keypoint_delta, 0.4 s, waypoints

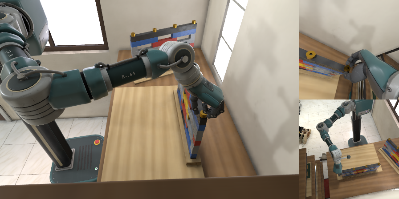R 158 444 400, -3 100 0, 99 3 -17, 23, tips 15 27 125, 24 66 125, 6 66 125, -10 40 66, -21 39 59. Base. Camera 743, -1 70 72, 100 2 0

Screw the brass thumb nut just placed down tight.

R500499499508501470497501530t500500500m500500500r500500500l500500501 B500500500
